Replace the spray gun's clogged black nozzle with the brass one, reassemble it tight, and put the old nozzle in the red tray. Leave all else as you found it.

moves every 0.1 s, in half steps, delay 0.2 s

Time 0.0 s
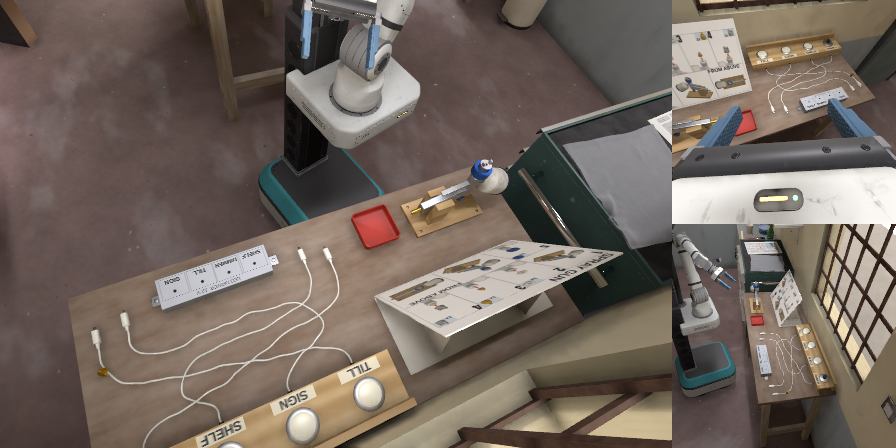C562 R521625393499555417402483491110e583596512

hold
R500504500
R500514500e500514500
R500526500e500528500
R500540500e500540500
R500550500e500542500
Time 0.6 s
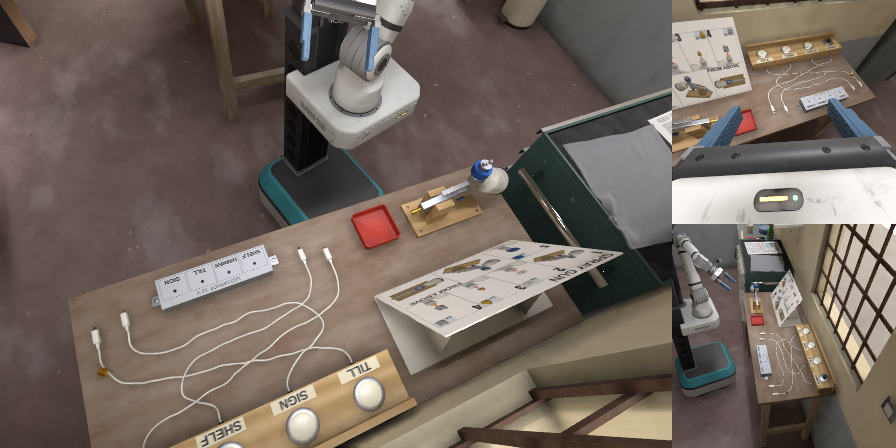C562 R521628393499555417402483491110e583599512

R500554500e500544500
R500548500e500544500
R500544500e500544500
R500542500e500544500
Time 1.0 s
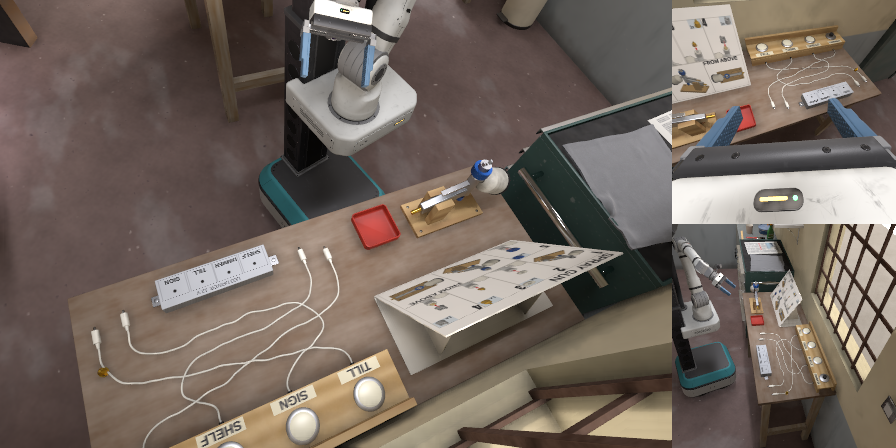C562 R521638393499555417402483490110e583607512

R500542500e500544500
R500542500e500544500
R500542500e500544500
R500542500e500544500
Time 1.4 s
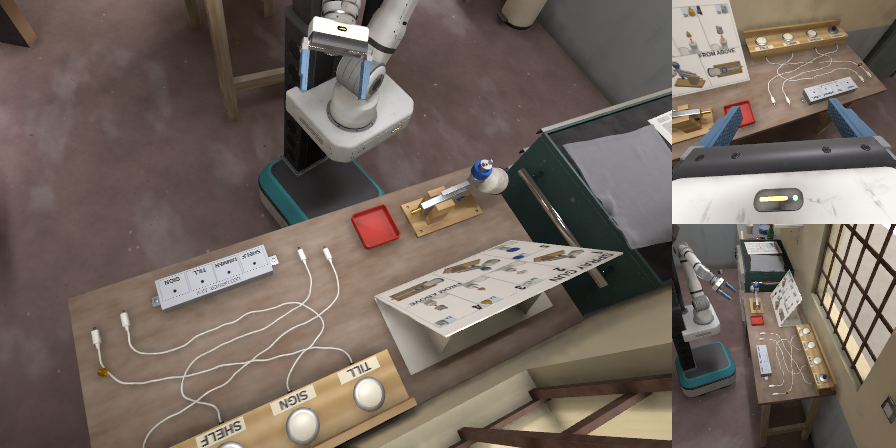C562 R521648393499555417402483491110e583616512

R500542500e500544500
R500544500e500544500
R500544500e500544500
R500540500e500544500
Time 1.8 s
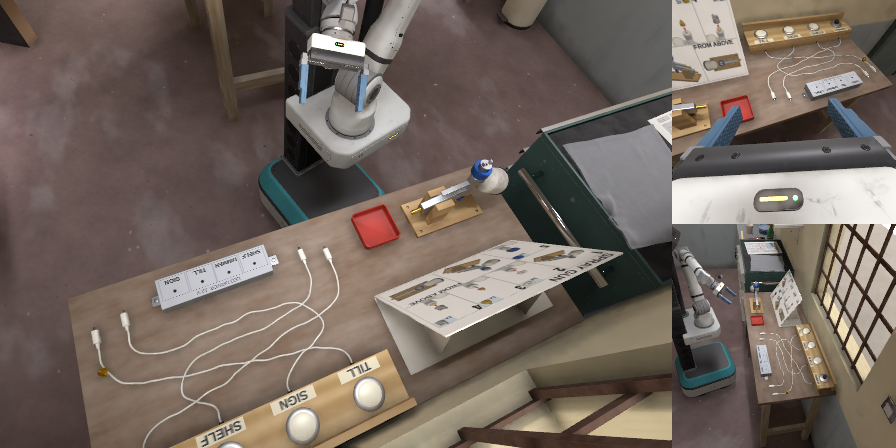C562 R521657393499555417402483491110e583625512

R500530500e500544500
R500518500e498528500
Re498510500
hold
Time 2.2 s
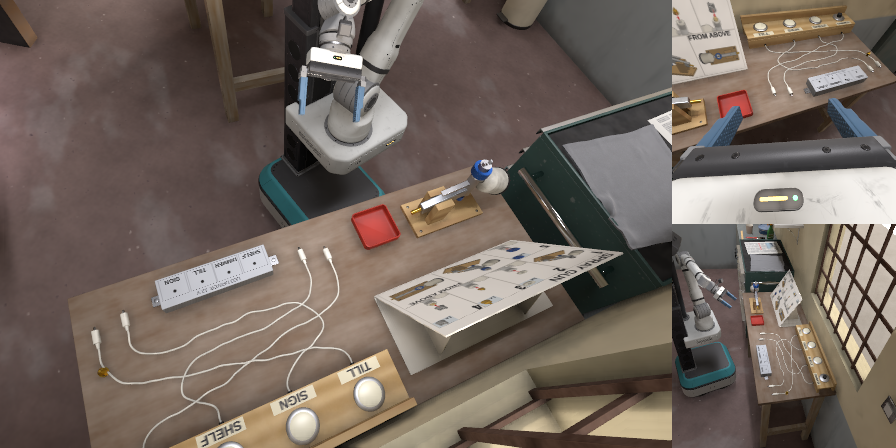C562 R521662393499555416402483491110e583634512

hold
hold
hold
R498500494502492502460
R498498490506484506460
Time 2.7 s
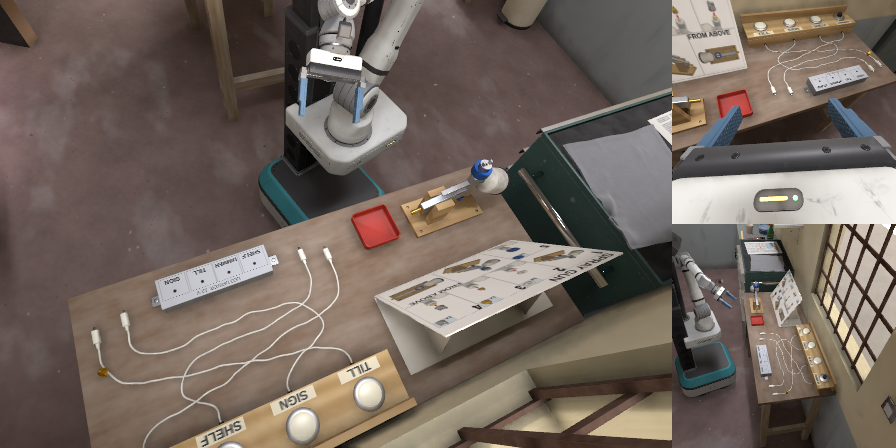C562 R521662393499555417402483490110e583633512

R496498482510470512460
R500498480514460516460
R503500474516450520466
R511498474518442522500
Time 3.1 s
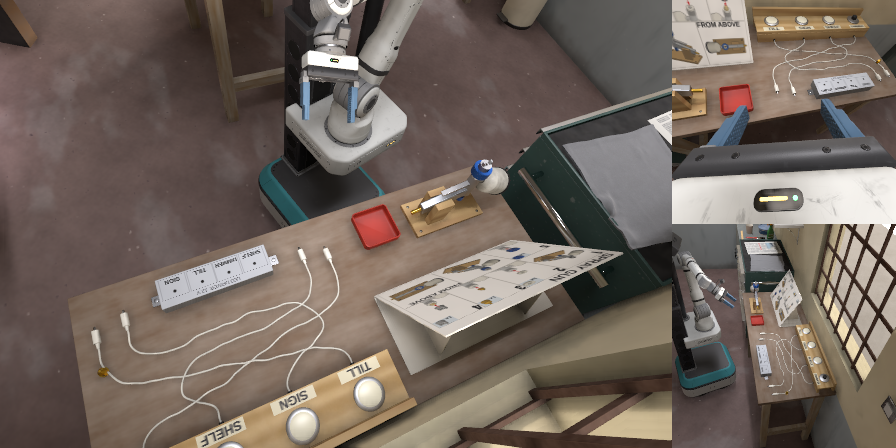C562 R520662390512562422409477467079e578628505

R522498476518438524500
R530498477519438526500
R540498479517438526500
R550500481515438526500
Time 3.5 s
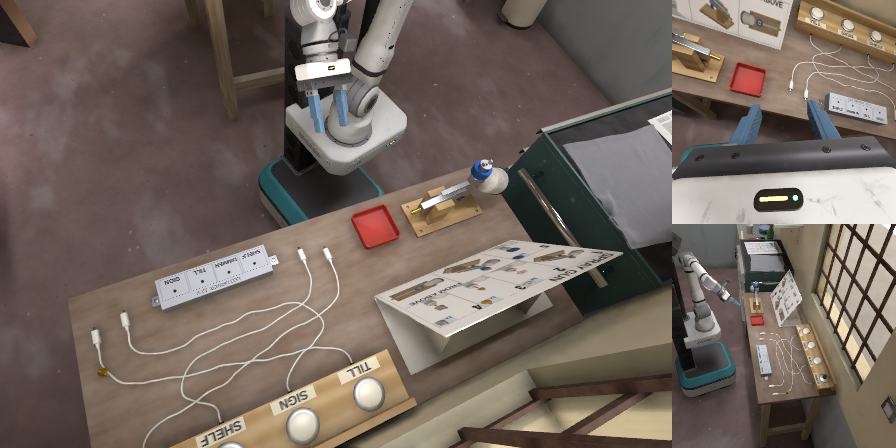C562 R525661385530574440437469429058e566622495

R560500483513438526500
R570500487513440528500
R578500488513440528500
R588500490511438528500
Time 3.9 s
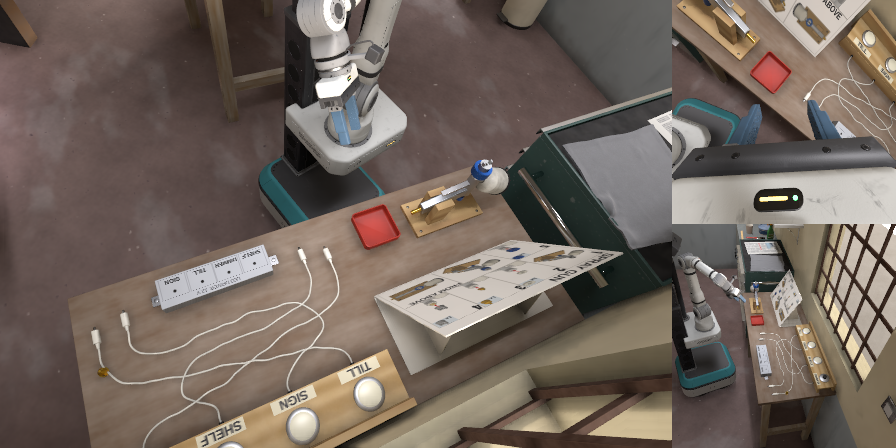C562 R536662382536584460474468409058e556619489

R598500492511440526500
R606500494509442526500
R608500494506446524500
R610500496506448522500
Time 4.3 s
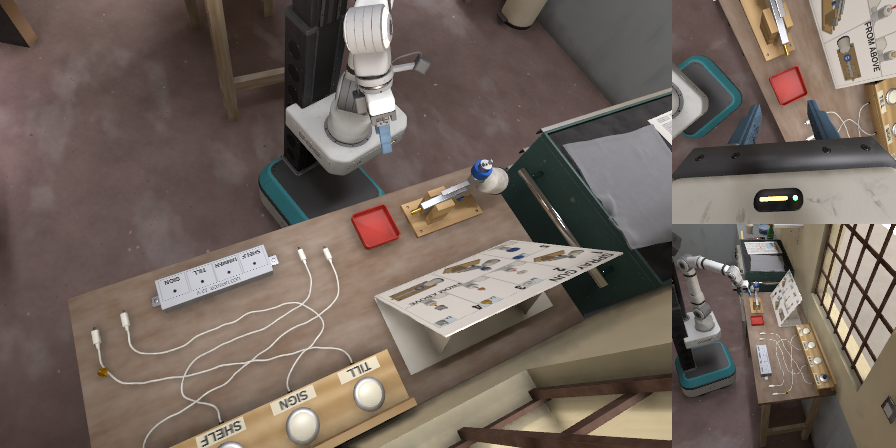C562 R558662381529594483525475406058e548618484

R610502498506452522500
R610502498504456520500
R610502500504460518500
R608502500504462518500
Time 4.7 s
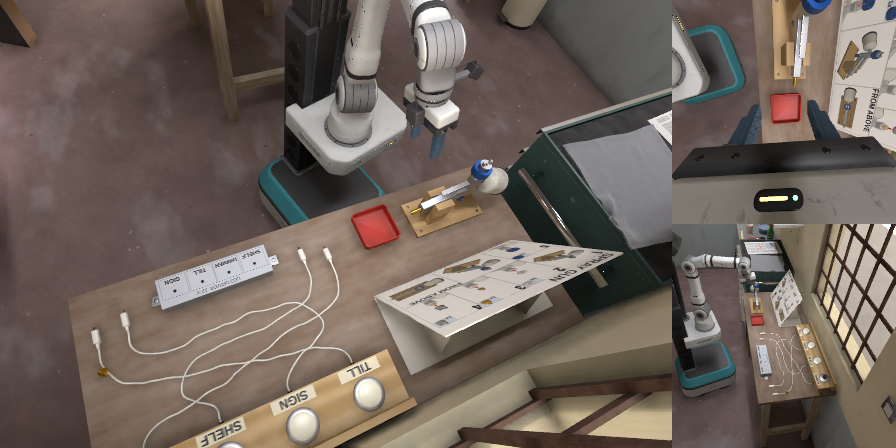C562 R580662381517598495558485420058e546617474

R608502500502464518500
R606502500502466516500
R594502500502472512500
R578502500502476510500
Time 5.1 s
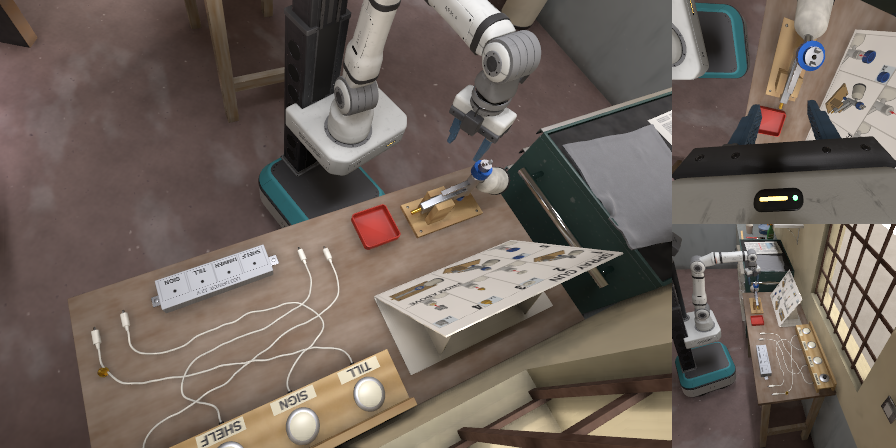C562 R599662381506600499576495435058e551617462

R556500503500484506500
R538500501500490504500
R518500500
R506500500500498500500
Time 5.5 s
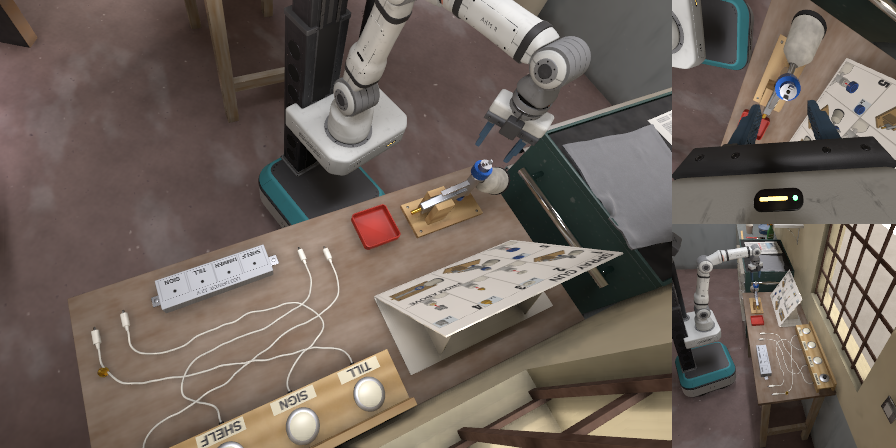C562 R613663382500600500584500446058e557619456

hold
hold
hold
R500500500
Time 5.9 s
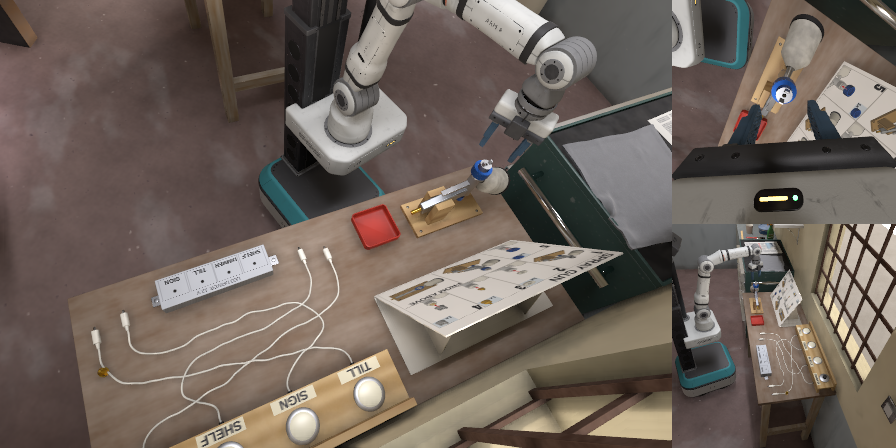C562 R613663382500600500584500446058e558619455

B500500499
R502500502 B500500497
B500500495
R502500502500498500500 B500500493
R502500502 B500500490
R502500502 B500500488
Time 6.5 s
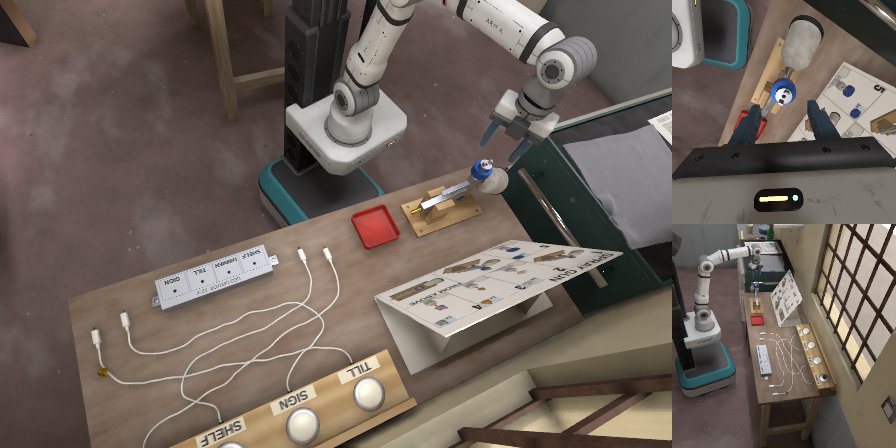C562 R613663382500600500584500446058e558619455

R502498504 B500500486
R506500504500498500500 B500499485
R510500506 B500499484
R512500510500496500500 B500499482
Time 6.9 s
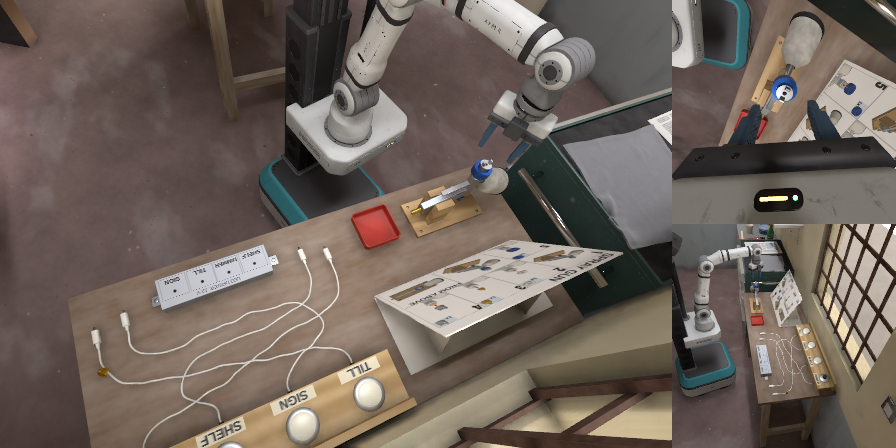C562 R612663381500600500584500445058e558619455

R512500510500496500500 B500499481
R514500512500496500500 B500499479
R516500512500496500500 B500499478
R516500512500494500500 B500498476
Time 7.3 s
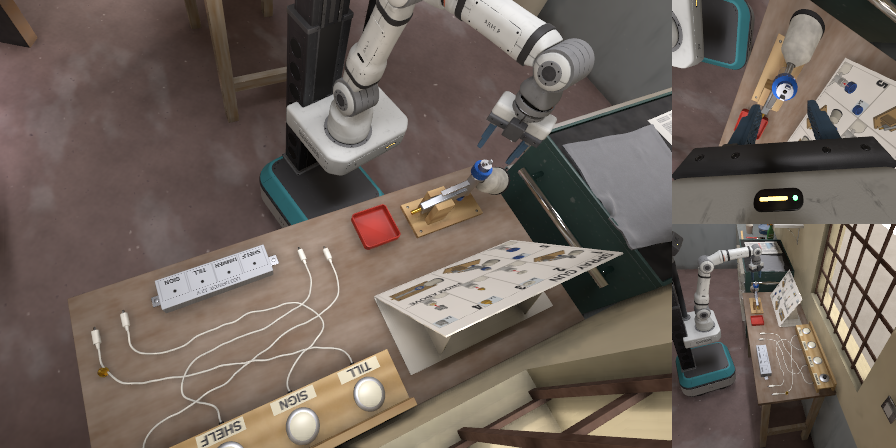C562 R611663381500600500583500445058e557619455

R518500512500494500500 B500498475
R518498516500494500500 B500498473
R520500516500494500500 B500498472
R522500516500494500500 B500498470
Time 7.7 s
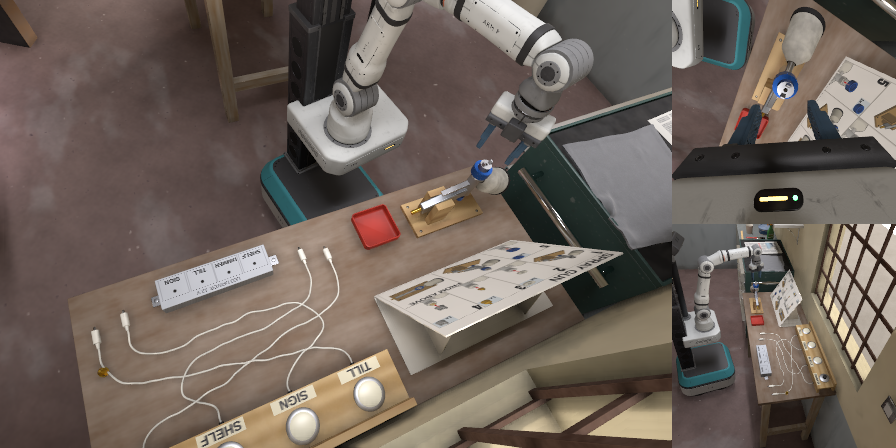C562 R611662380500600500583500444058e557619455

R524500518500494500500 B500497469
R526500517500492500500 B499497469
R526500519500492500500 B499497468
R526500519500492500500 B500496467
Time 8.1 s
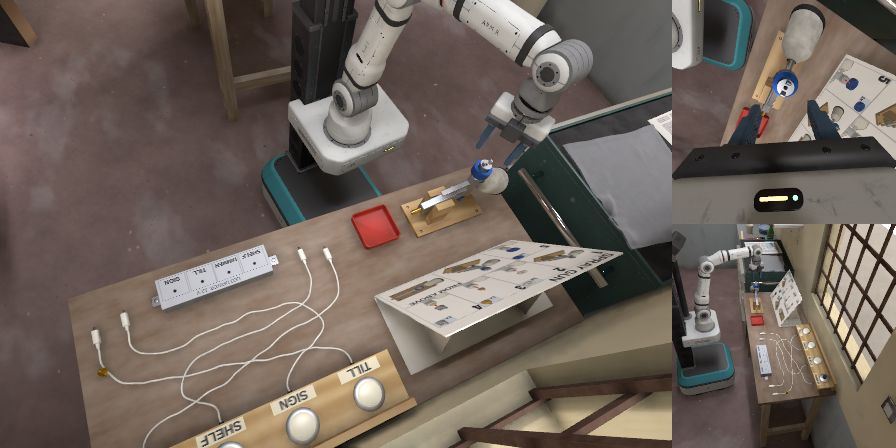C562 R610663380500600500583500444058e557619454

R528500519502492498500 B500496465
R530500519502492498500 B500496464
R530500523500492500500 B499496464
R530500523500490500500 B499495464
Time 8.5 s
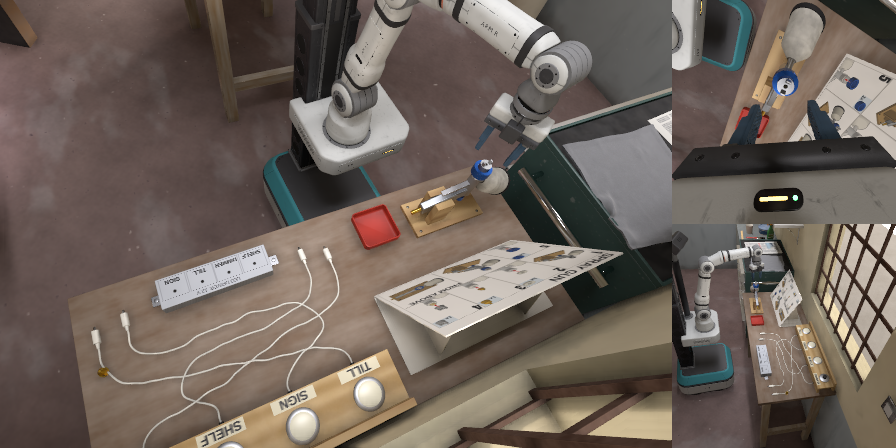C562 R610663379500600500582500443058e556619454

R533500525500490500500 B499495462
R532498523500490500500 B500494461
R532502521500490500500 B500494460
R535500525500490500500 B499494460
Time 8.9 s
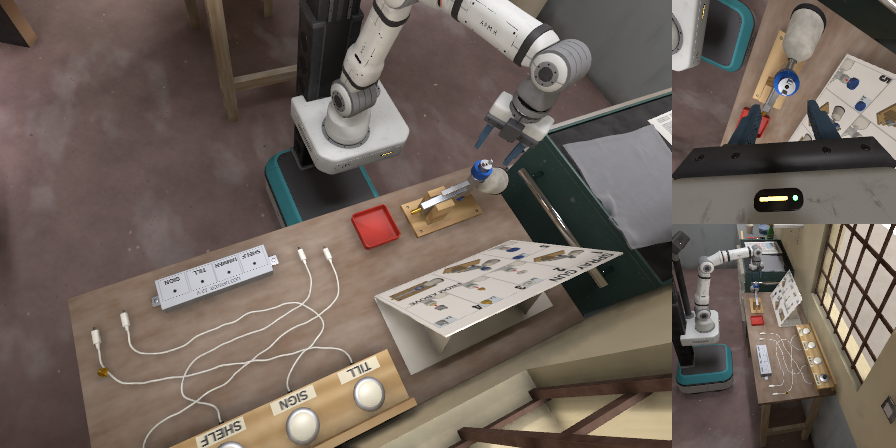C562 R610663379500600500582500443058e556619453

R535500527500490500500 B500494459
R535500525500490500500 B500493458
R535500525500490498500 B500493460
R537500527500490498500 B499493459
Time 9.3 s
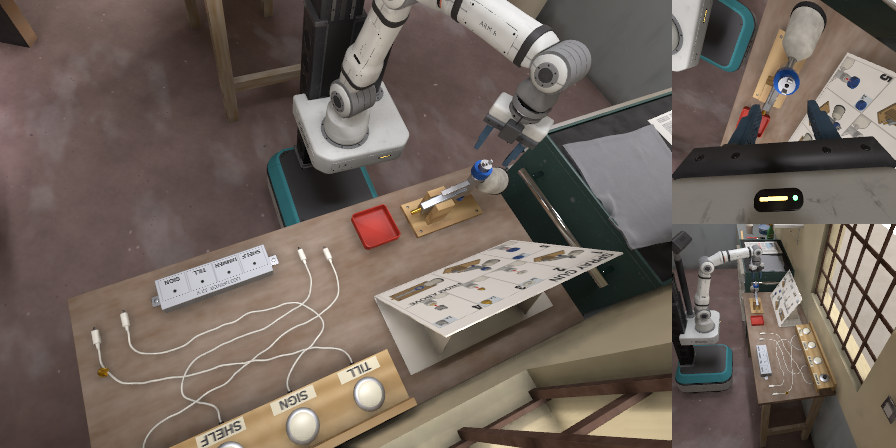C562 R609663379500600500582500443058e555619453

R539500527500490500500 B500492459
R537500525502490500500 B500492458
R537500525502490500500 B500492458
R537498527500490500500 B500492458
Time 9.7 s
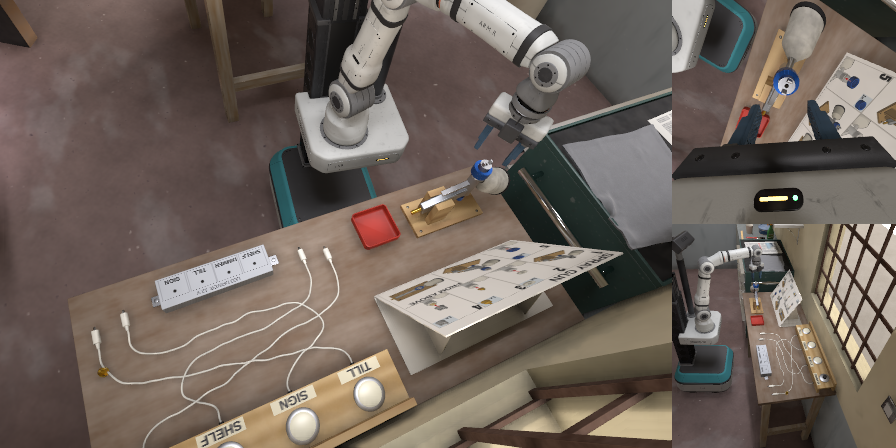C562 R610663379500600500582500443058e554619453

R537500527500488500500 B500491458
R537502527500488500500 B500491457
R537500529500490500500 B501491457
R534500523500490500500 B502490457
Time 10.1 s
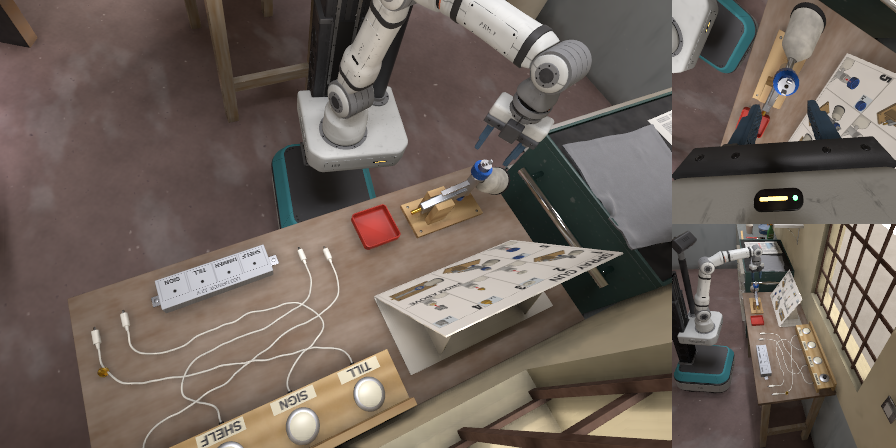C562 R610663380500600500583500444058e554619453

R537500525500490498500 B501490459
R539500529500490498500 B501490460
R539500529500490500500 B501489460
R537500525502490500500 B502489459
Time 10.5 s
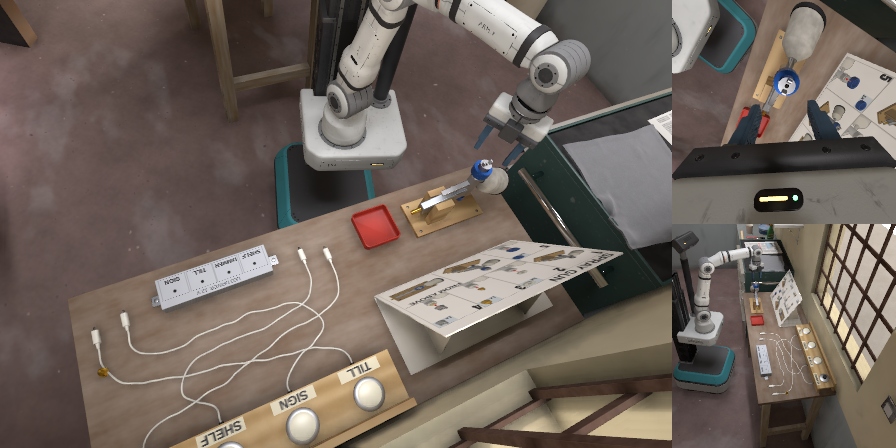C562 R610662380500600499582500443058e553619453

R534500523502490500500 B502489459
R533500525500490500500 B503489460
R535502525500490500500 B503489461
R533500525500490500500 B503489464
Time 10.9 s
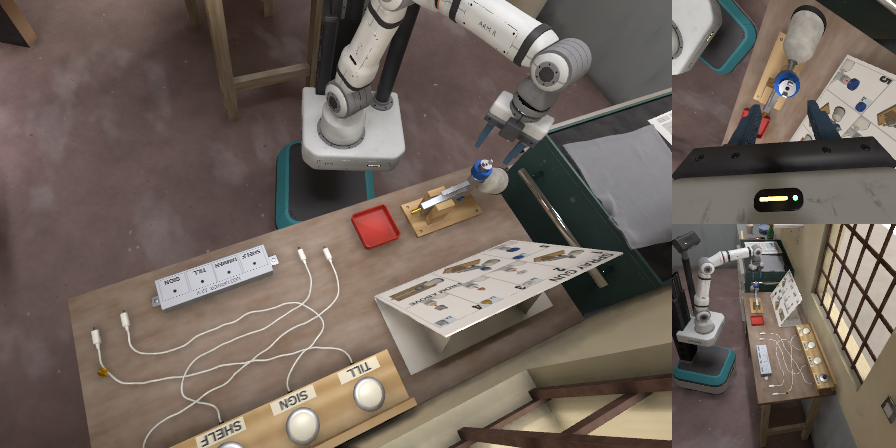C562 R610663380500600500582500443058e553619452

R535500525500490500500 B503489466
R537500525500490498500 B503489467
R532500521500490498500 B503489468
R532500523500490500500 B502489469
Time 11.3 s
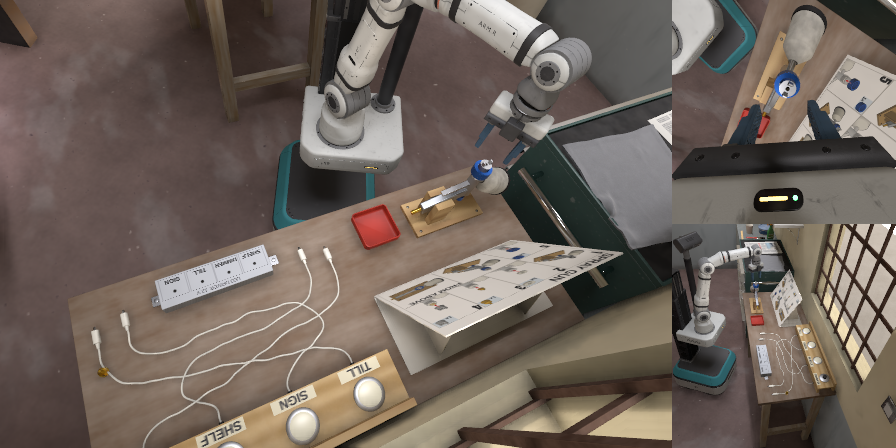C562 R610663380500600500583500444058e552619452

R528500523500492500500 B502488469
R528500521502492500500 B502488469
R522498518500492500500 B502488471
R526500517500492500500 B502488473
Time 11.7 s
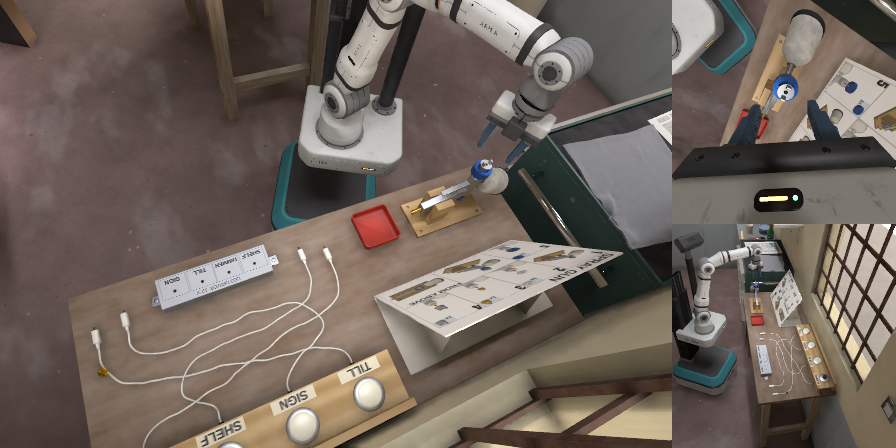C562 R611663381500600500583500445058e552619451

R524500520500494500500 B502488474
R522500518500494500500 B502488475
R522500516500494500500 B502488477
R522498516500494498500 B502488478
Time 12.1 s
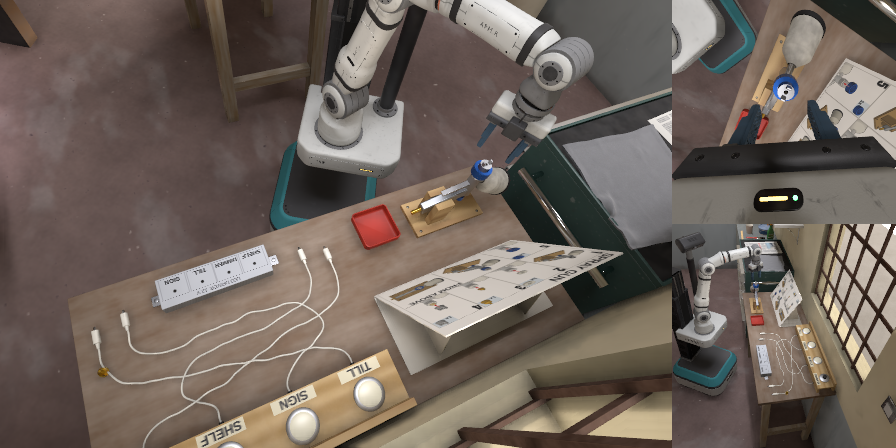C562 R612663381500600500583500445058e552619451

R520500514500494498500 B502488480
R518500516500494500500 B502487481
R516500514 B502487483
R514500510502496500500 B501487485
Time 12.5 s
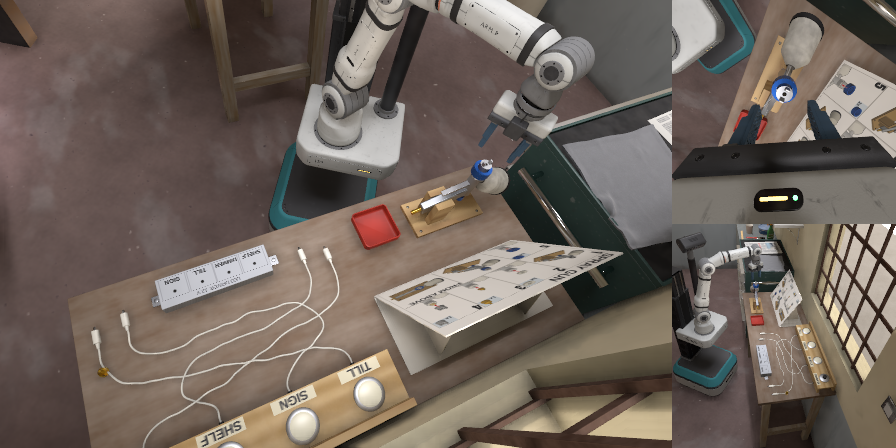C562 R612663382500600500584500446058e552619451

R514500510500496500500 B501487487
R512500512500496500500 B501487488
R510500508 B502487489
R508500506500498500500
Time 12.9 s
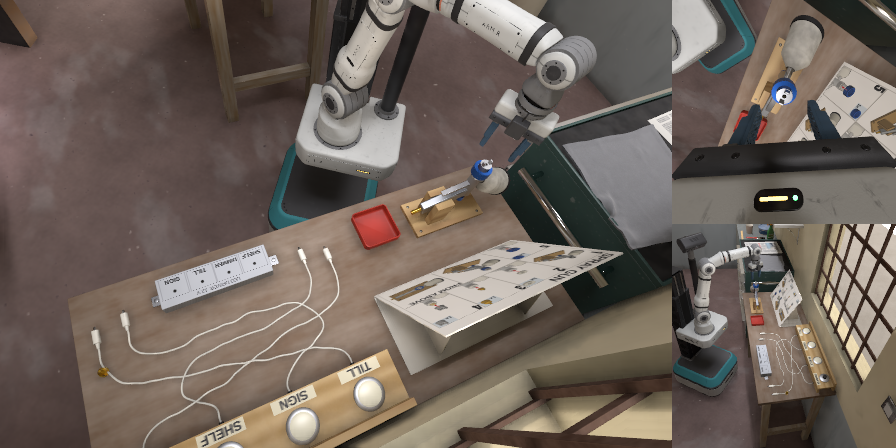C562 R613663382500600500584500446058e552619451

R504500504
R498500500500500500500 B501487494
R496498502 B502487493
R500500504 B503487490
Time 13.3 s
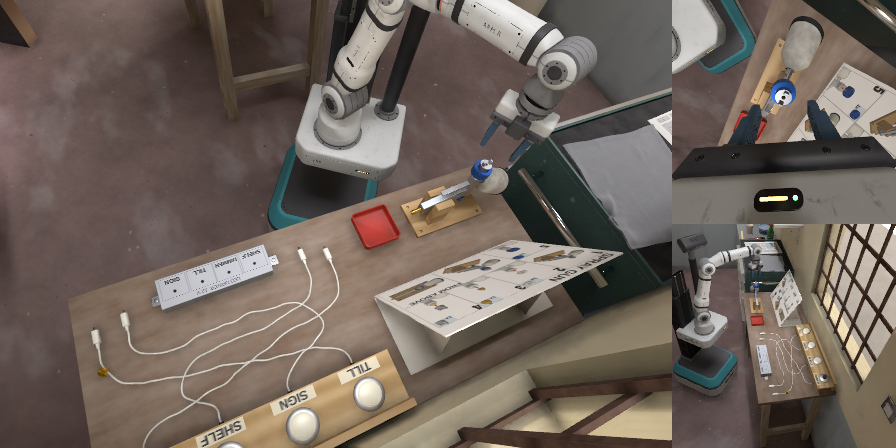C562 R613663382500600500584500446058e552619451

R508500510500498500500 B505487489
R514500516 B506487487
R514500520500496500500 B506487486
R520500524500494500500 B507487485
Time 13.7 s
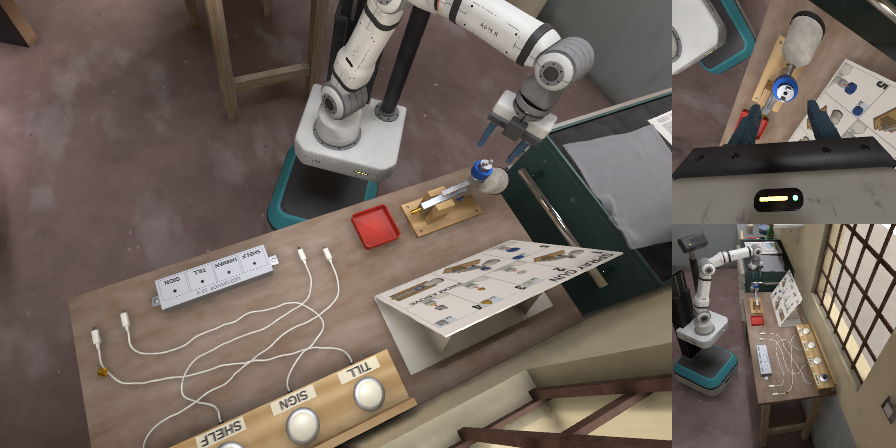C562 R611663381500600500583500445058e551619450

R523498530500494500500 B508487482
R523500528500494500500 B509487481
R529500533500494500500 B510487480
R531500537502492498500 B510487480
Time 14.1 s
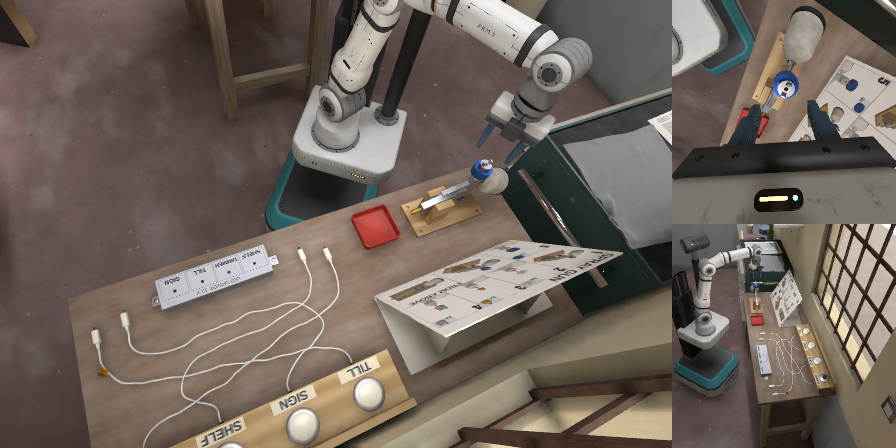C562 R610662380500600499583500444058e549619448

R535502541502492498500 B510487479
R539500543500492500500 B511487478
R539500543500492500500 B511487476
R539500543500490500500 B511487477
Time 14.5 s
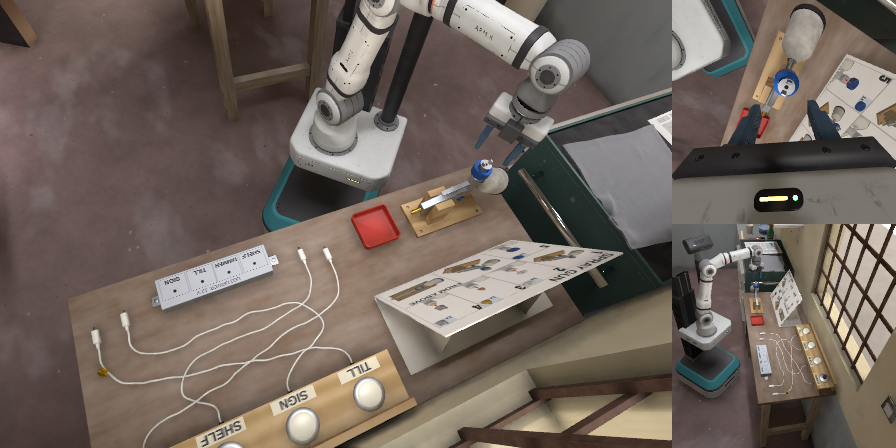C562 R610663379500600500582500443058e546619446

R541500545500490500500 B511487477
R541498545500490500500 B511487476
R539500543502490500500 B511487476
R539500545502490498500 B510487476
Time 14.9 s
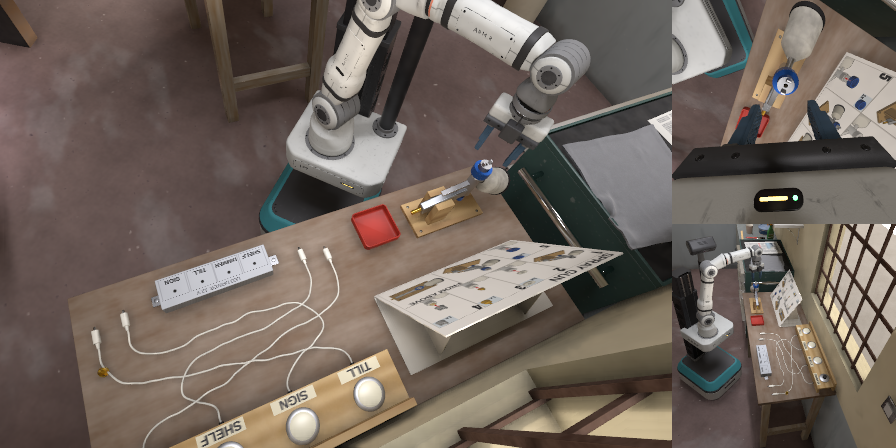C562 R610663379500600500582500443058e544619443

R537500541500492498500 B509487477
R539500543500492500500 B508487476
R535500539500492500500 B508487477
R533500535500492500500 B507487479
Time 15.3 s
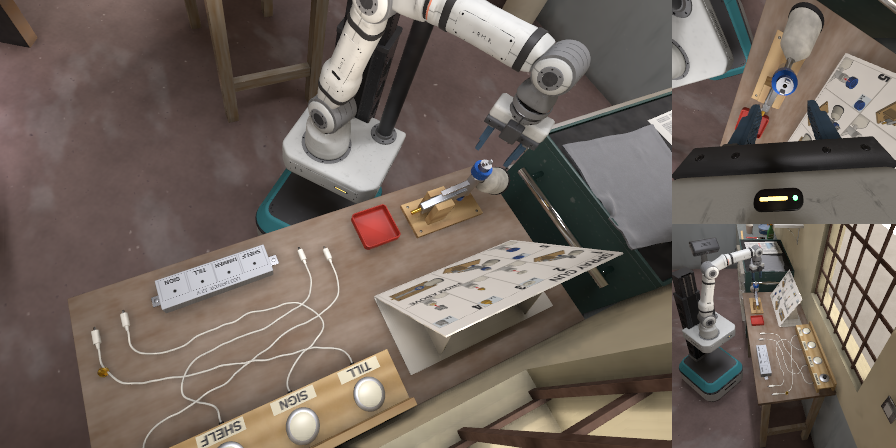C562 R610663379500600500582500443058e541619440

R531500535500492500500 B506487481
R529500531502492500500 B505487483
R527500527502492500500 B504487484
R522500524500494500500 B503487486
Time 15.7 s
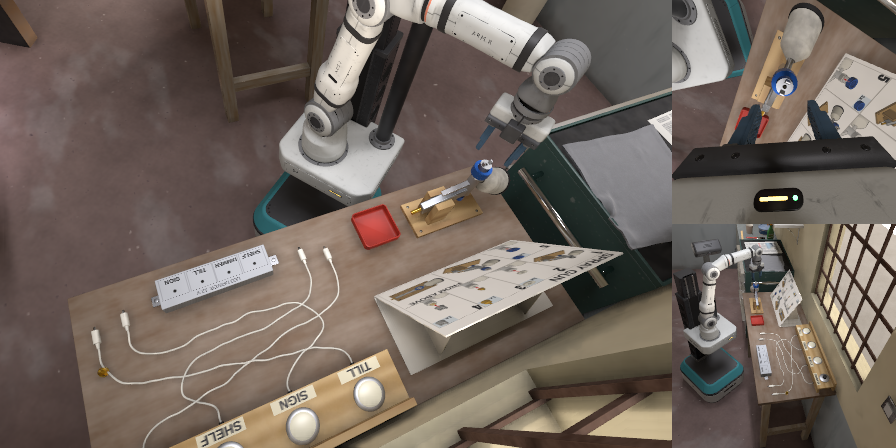C562 R610663379500600500583500444058e540619438

R520500522500494498500 B502487489
R516500518 B502487492
R512500512500496500500
R510500510
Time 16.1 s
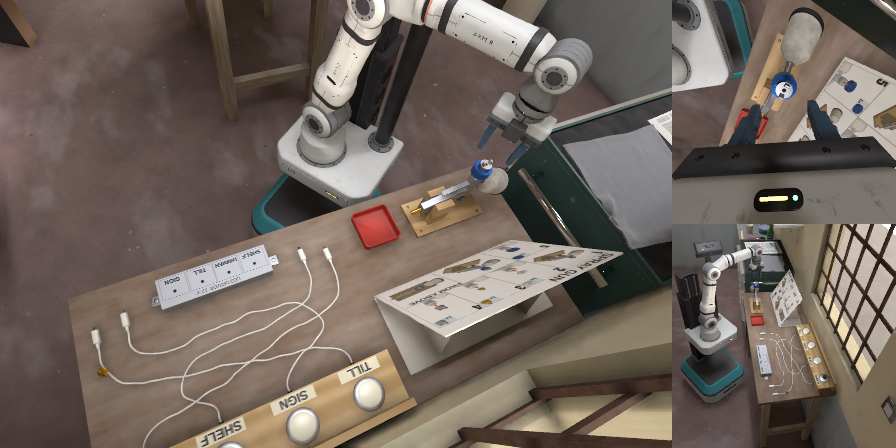C562 R611663380500600500583500444058e539619437

R510500510500496500500
hold
R502500502
hold
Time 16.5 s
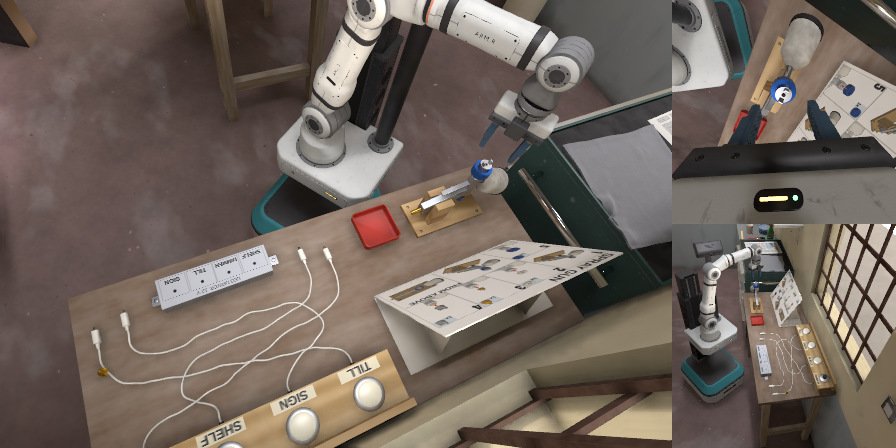C562 R613663381500600500584500446058e539619437

hold
hold
R500512500 B500500500
R500528500
R498550498
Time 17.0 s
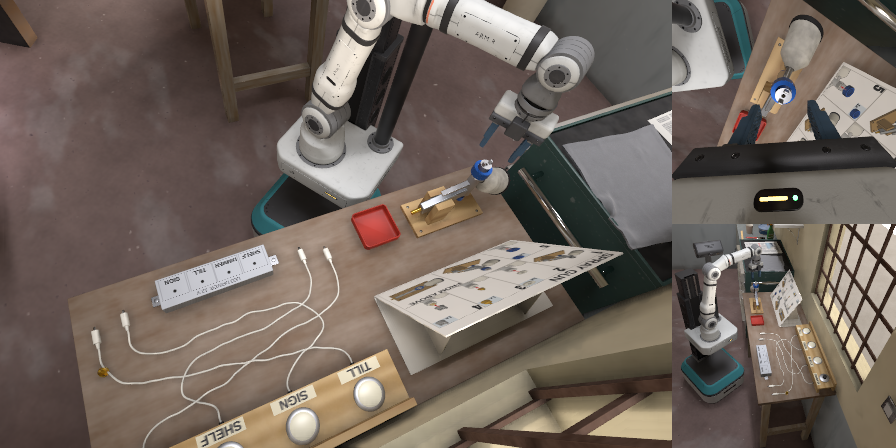C562 R613664381500600500584500446058e539619437

R500564500
R500566500
R500560500
R500544500
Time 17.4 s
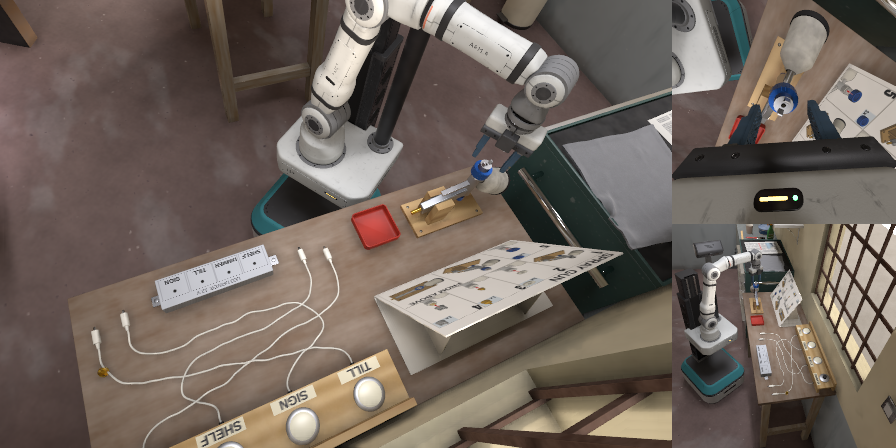C562 R613675381500600500584500446058e538619437

R500530500
R498514500
hold
hold
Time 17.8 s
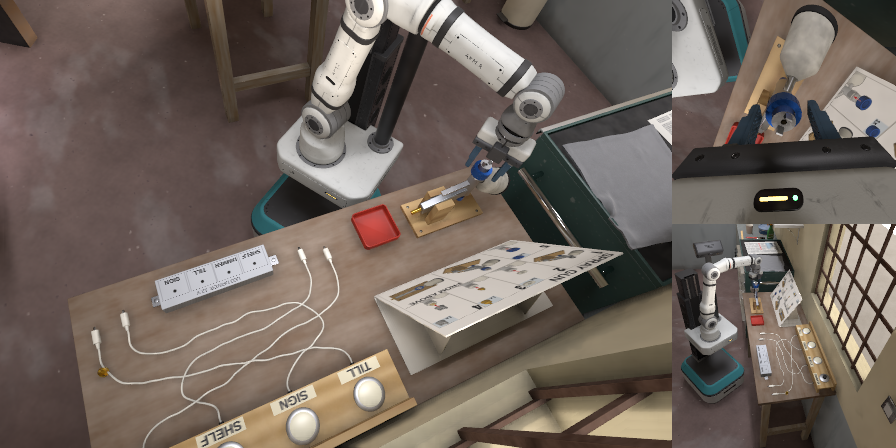C562 R613682382500600500584500446058e538618437

R500500500500500500474
hold
hold
hold
hold
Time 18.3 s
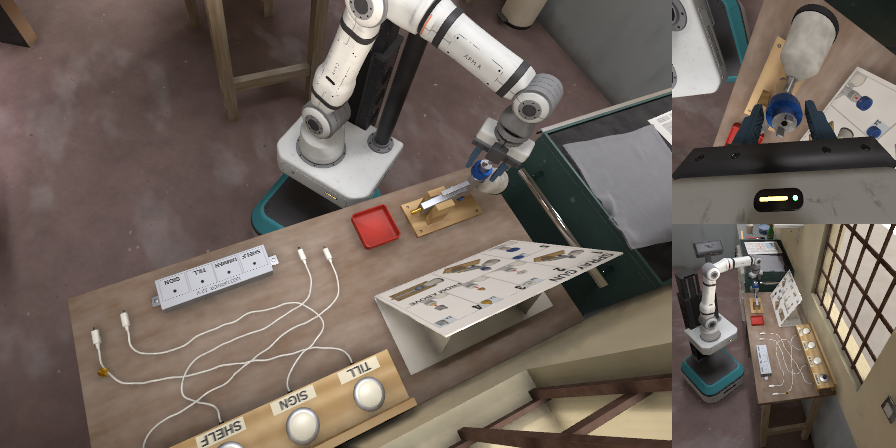C562 R613682382500600500584500446043e538618437

hold
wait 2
R500498500500476500500
R500498500500448502500
R500498500500414502500
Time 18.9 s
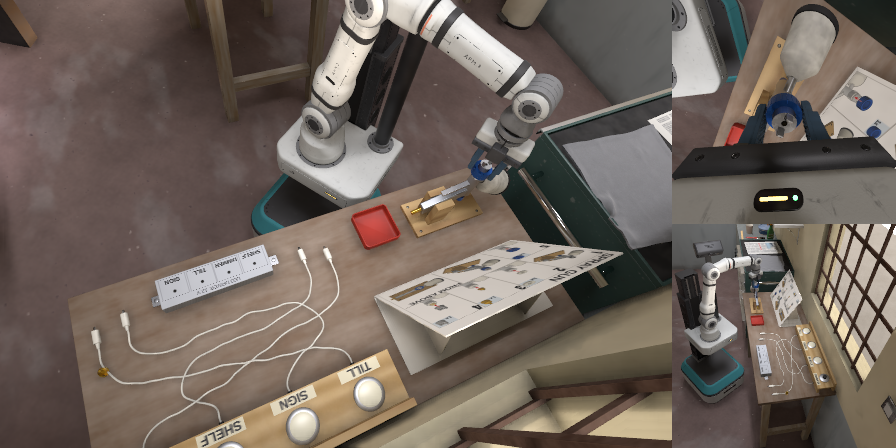C562 R613682382500600500587500450042e538618437

R502498500500390502500
R502498500500378502500
R502498500498376502500
R502498500498376502500
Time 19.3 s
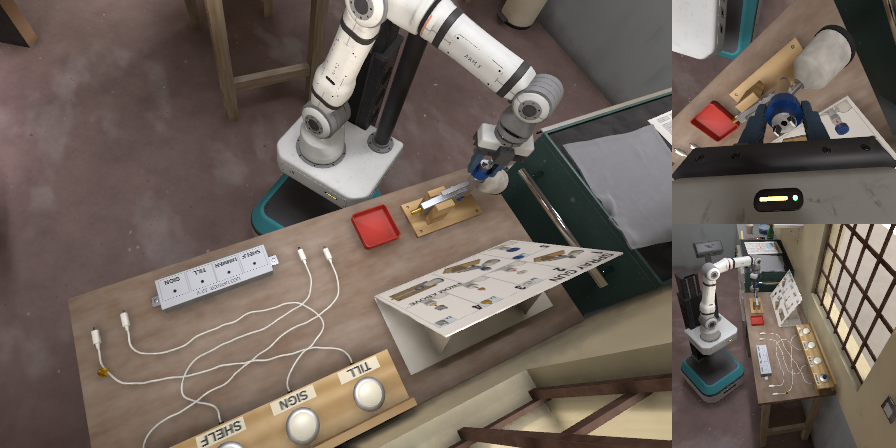C562 R613682382500600500600500507042e538619437

R502498500498376502500
R502498500498376502500
R502498500498376502500
R502498500498376502500
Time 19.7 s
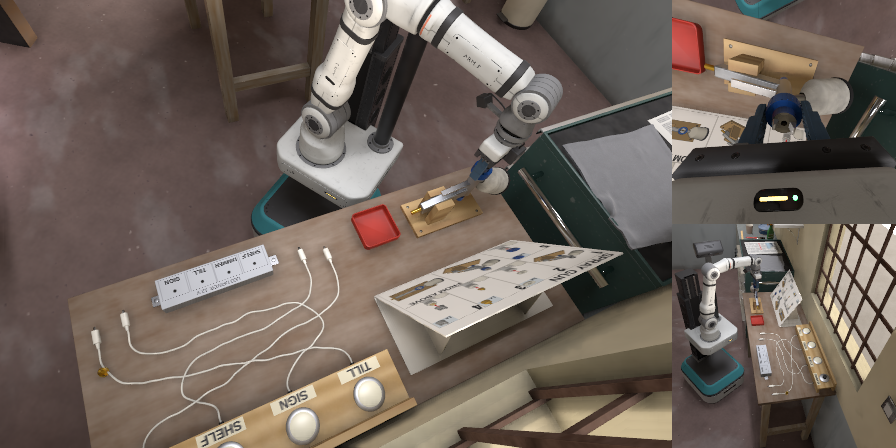C562 R612682381501600501549499587042e538618437

R502498500498378502500
R502498502496378502500
R502498502496376502500
R502498502496376502500
